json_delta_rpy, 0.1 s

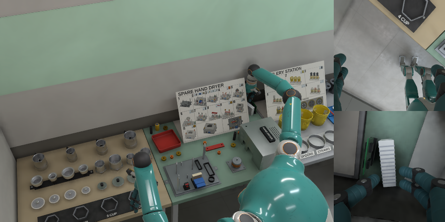R 470 -648 933, 1 3 -100, 33 94 3, 30, tips 0 -24 146, 12 23 146, -12 23 147. L 485 328 1085, 0 0 -100, 0 -100 0, 126, tips 0 75 145, 12 -74 147, -12 -74 147. Base. Camera -95 947 2346, 44 -59 -68, -81 -59 -1

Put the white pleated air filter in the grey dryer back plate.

{"right": {"position": {"x": -0.1, "y": -0.1, "z": -3.3}}}
